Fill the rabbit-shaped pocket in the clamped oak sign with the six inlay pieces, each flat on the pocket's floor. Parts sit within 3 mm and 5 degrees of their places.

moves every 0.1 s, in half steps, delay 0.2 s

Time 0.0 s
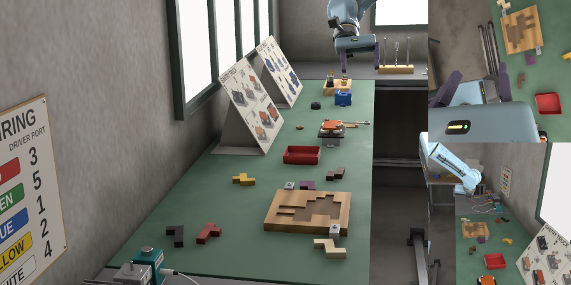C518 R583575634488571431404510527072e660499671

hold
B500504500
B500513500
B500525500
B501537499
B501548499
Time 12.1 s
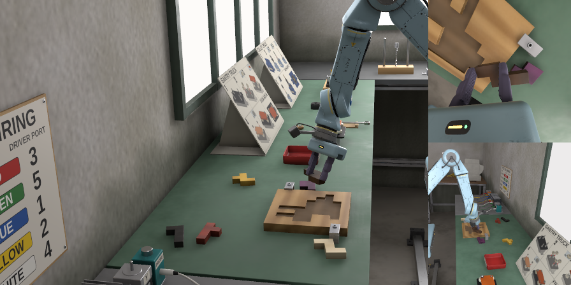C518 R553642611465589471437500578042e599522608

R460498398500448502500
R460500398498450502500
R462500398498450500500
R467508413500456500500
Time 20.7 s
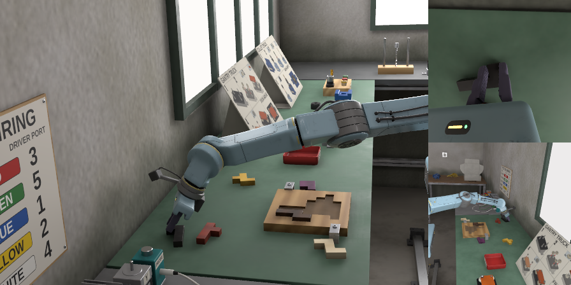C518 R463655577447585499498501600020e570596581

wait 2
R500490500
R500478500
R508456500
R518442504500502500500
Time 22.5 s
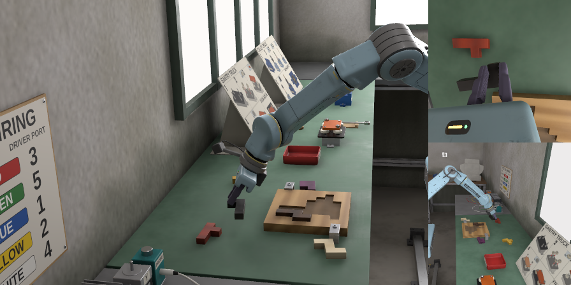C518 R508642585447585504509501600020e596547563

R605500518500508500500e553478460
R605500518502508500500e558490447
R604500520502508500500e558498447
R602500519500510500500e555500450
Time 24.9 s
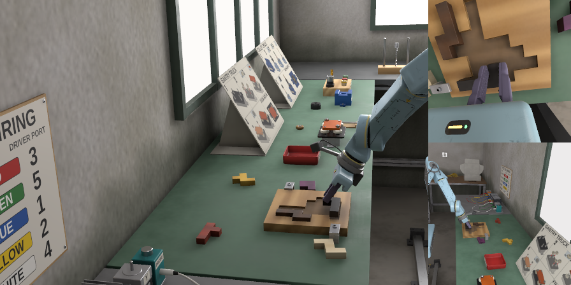C518 R563649596449585512524501597020e619549540

R502504498
R502504498
R500504500
R500506500
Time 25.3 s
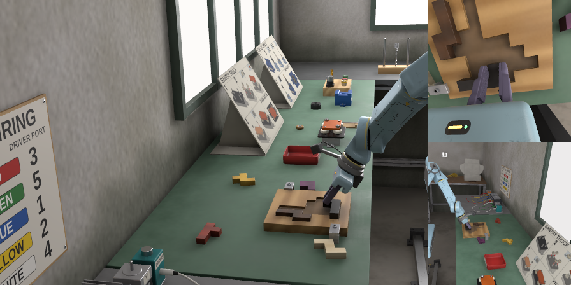C518 R563650595449585512524501597020e619550539

R500506500
R500506500
hold
hold
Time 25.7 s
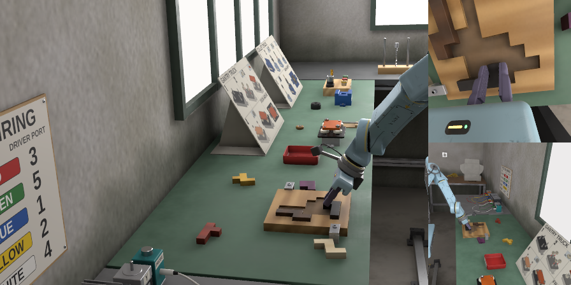C518 R563651595449585512524501597020e618552538

R500502500500500498510
R500502500500500498507
hold
hold
hold
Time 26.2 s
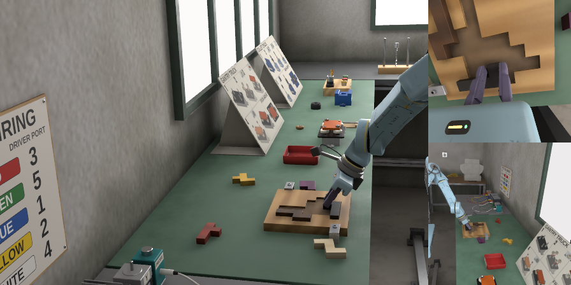C518 R563652595449585512524501597027e618552539

hold
R500498500
R500494502
R500480500500498500500
R499464494500492500500
R495462474500476500500
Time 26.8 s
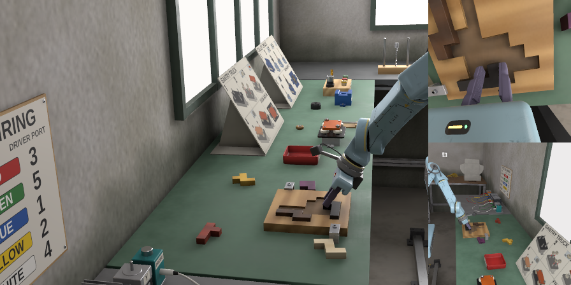C518 R563650595449585512524501597027e619549540

R489470453500458498503
R483484433500442498500
R481494423500432498500
R482500421500428498500
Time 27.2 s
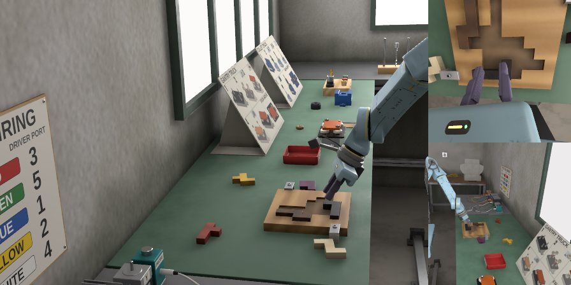C518 R561643586448586497495500600030e622541543

R484500421499428496500
R484500421501426496500
R484500421500426498500e479494520
R486500419500426498500
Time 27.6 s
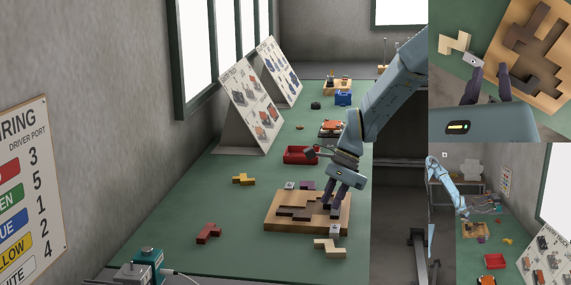C518 R557643567461587470438500579030e620538548

R487502424502428498500
R487500424502430498500
R487502426503430496500
R488504440502440498500
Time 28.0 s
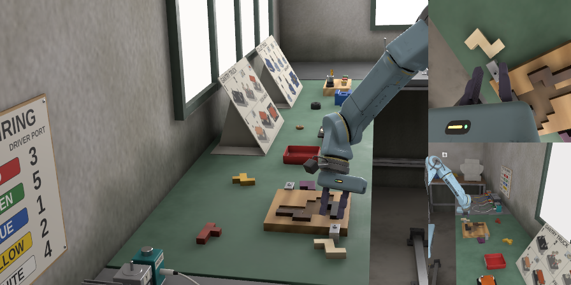C518 R554643551480588456409499542030e615538551

R491508455500456500500
R497514473500476500500
R500520492500492498500e490520490
R500514498
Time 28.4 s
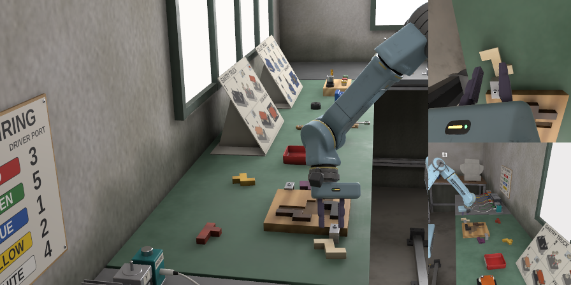C518 R553645541496588454400500508030e610542552

hold
R500500500500500502500
hold
R500500500500500500500
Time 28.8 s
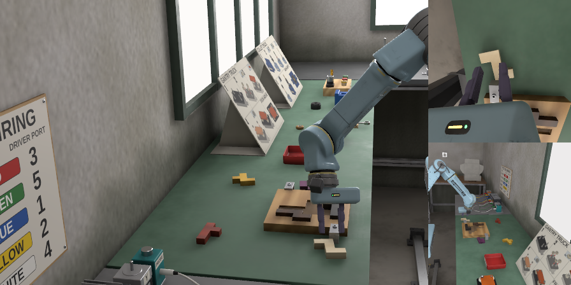C518 R553647541496588453400500508030e610543551

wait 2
R498506502
R497516504500498500500
R497530504
R500538500
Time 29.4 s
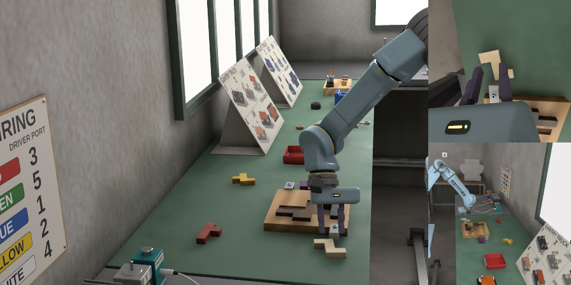C518 R552647541496588453400500508030e609545551

R500534500
R500522500
R500508500
hold
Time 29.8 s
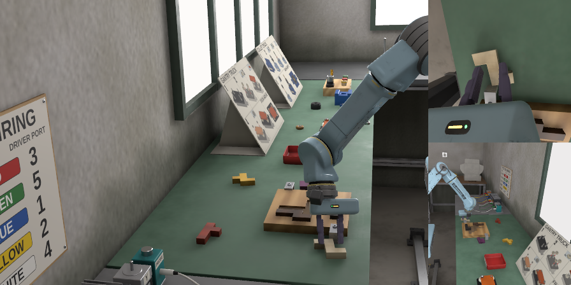C518 R552655542497588453400500507030e606549550

hold
R500500500500500500470
hold
hold
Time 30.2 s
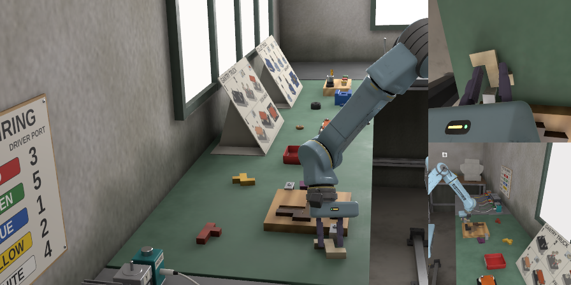C518 R552655541497588453400500507028e606549550

hold
hold
hold
hold
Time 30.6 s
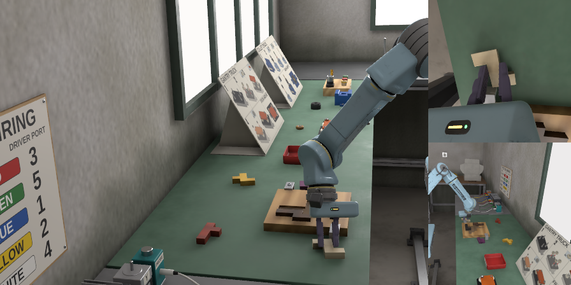C518 R552655541497588453400500507020e606549550

hold
R500492500
R502480502
R501458506500506500500
R500442512500514500500
R501448527500532500500e534462503
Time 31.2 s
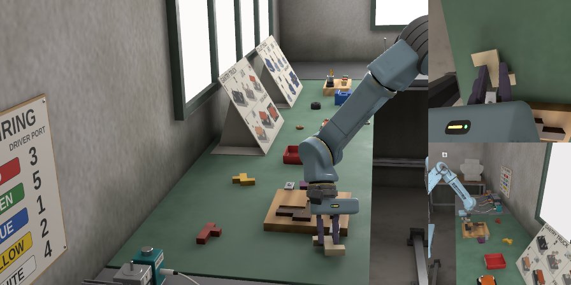C518 R552650542496588453400500509020e608546551

R502466541500550500500e536472493
R502482551500562500500e533482488
R500494557500568500500e528492483
R502500560500570500500e527500479
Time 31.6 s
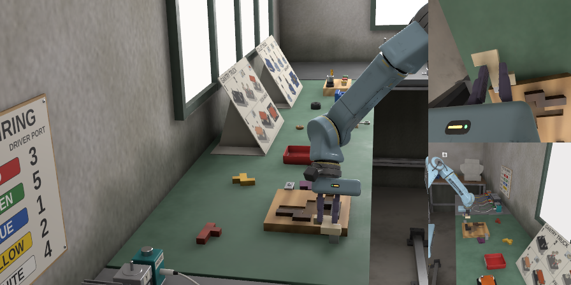C518 R553642552478588458412500547020e615539551

R501500562500570500500e527506477
R503500564500570500500
R503500562502572500500
R503500562502570500500
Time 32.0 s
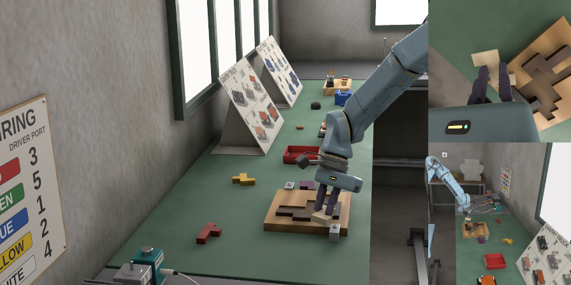C518 R553642564462588472442501582020e620540546

R505502562502568500500
R505502562500570500500
R506500560500568500500
R506502550502556500500
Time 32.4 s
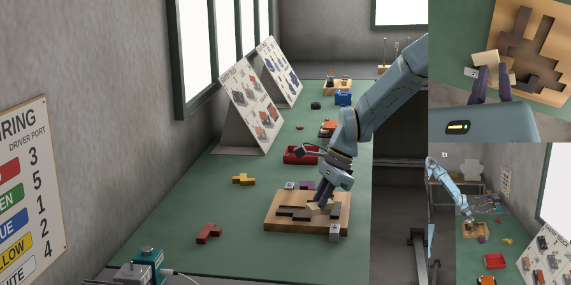C518 R554642577454589495492501600020e623541543

R504508538502542500500
R502514519500524500500
R500518508
R500512502
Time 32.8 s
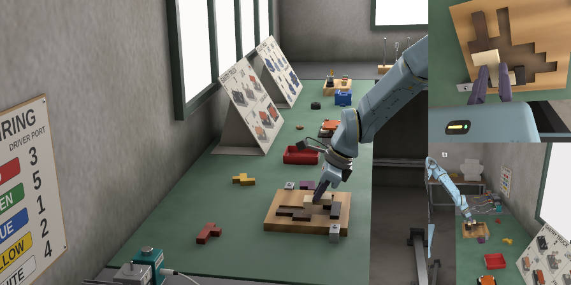C518 R555644586455589511524501597020e622542543

hold
R500500500
hold
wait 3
R500502500
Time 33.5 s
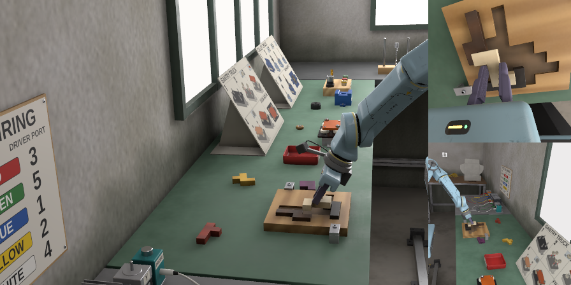C518 R555646586455589511525501597020e622544542

R500504500
R500506498
R500506498
R500506500
R500508500
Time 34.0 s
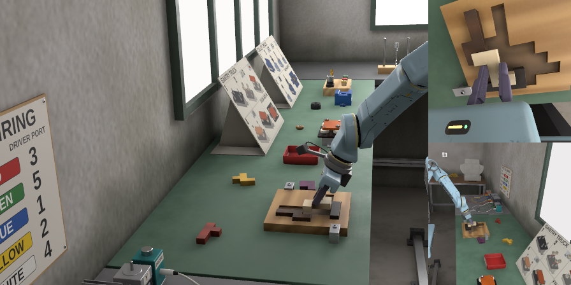C518 R555647586455589511524501597020e621546541

R500508500
R500506500
R500506500
R498506500
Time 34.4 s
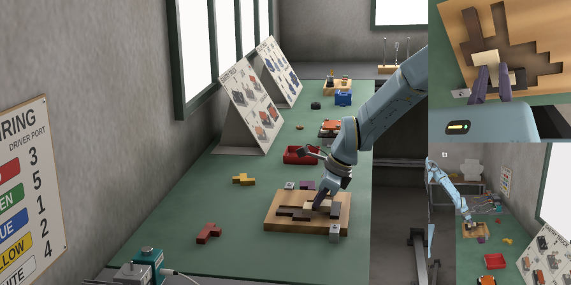C518 R555648586455589511525501597020e621547540

R498506500
R500508500
R502510500
R500508500
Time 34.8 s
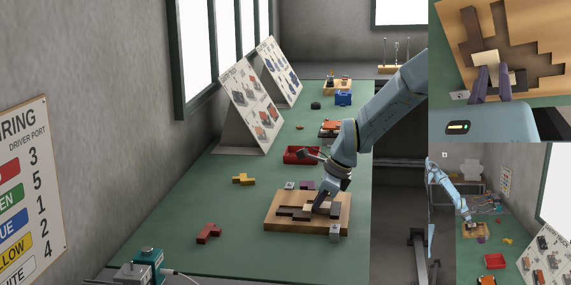C518 R555650586455589511524501597020e620549539

R500506498
R500504498
R502504498
hold
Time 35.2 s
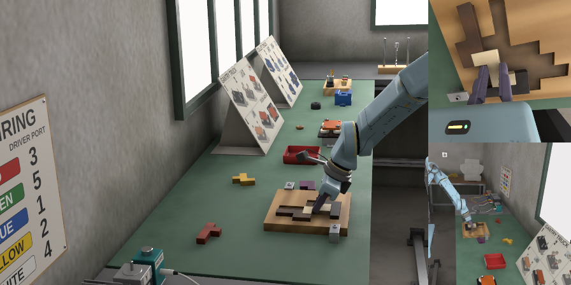C518 R555651586455589511525501597020e620551538

hold
R500500500
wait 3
R500500500500500500510
R500500500500500500507
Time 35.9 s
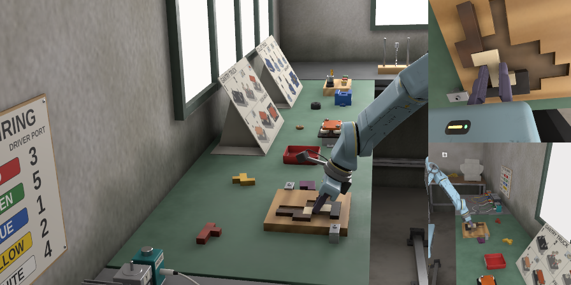C518 R555651586455589511525501597020e620551538

hold
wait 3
R502500502
R501498504
R499482506
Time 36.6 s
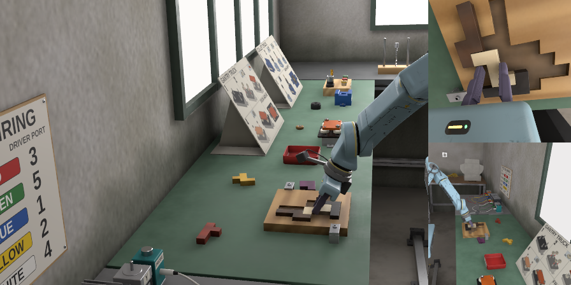C518 R555651586455589511525501597027e620551538

R494464511
R481462531500496500500
R464472554500494500503
R450486575500492500500
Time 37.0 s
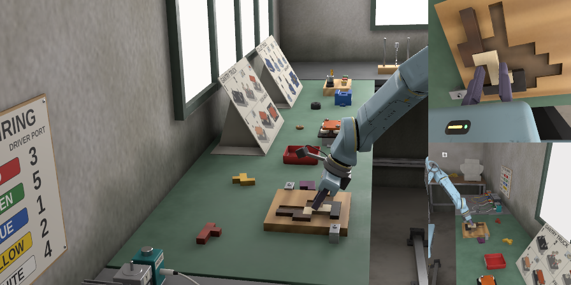C518 R554646588455589510524501597027e619545543

R444494584500490500500
R439500587500490500500
R439502589500492502500
R440500590500492502500
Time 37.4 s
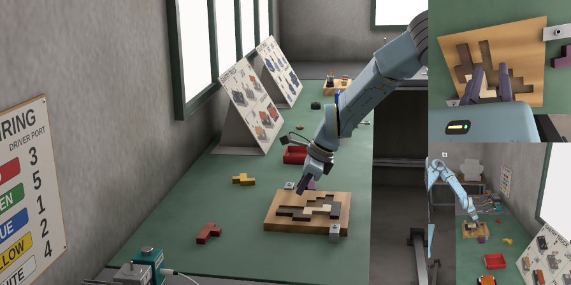C518 R543643604454588508518501598030e603545556

R440500590500490502500e434520572
R440500590500490500500
R441500588500490500500
R441500586500490502500
